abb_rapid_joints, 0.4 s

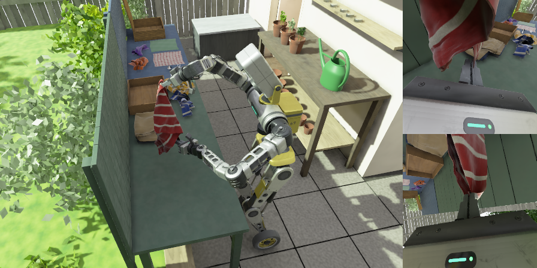R joints 127 1 -87 58 -118 111 78, 554 -80 1371, 66 -49 -57, 60 80 0, 2. L joints 72 28 -98 96 -16 -17 83, 530 -78 979, 56 -79 -24, -83 -54 -15, 2. Torso joints 440. Base. Camera 591 1146 2112, -12 -74 -66, -98 19 -3
T_ROB_R: MoveAbsJ [127.1,1.0,-86.6,58.0,-118.4,110.9,77.6], vmax, fine, tool0;
T_ROB_R: g_MoveTo 1.8;
T_ROB_L: MoveAbsJ [72.2,28.0,-98.2,96.4,-16.2,-16.7,83.4], vmax, fine, tool0;
T_ROB_L: g_MoveTo 1.9;
Set_torso [440.0];
Set_base [0.0,0.0,0.0];

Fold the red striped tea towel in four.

T_ROB_R: MoveAbsJ [127.2,1.0,-86.6,57.9,-118.4,111.0,77.7], vmax, fine, tool0;
T_ROB_R: g_MoveTo 0.2;
T_ROB_L: g_MoveTo 0.0;
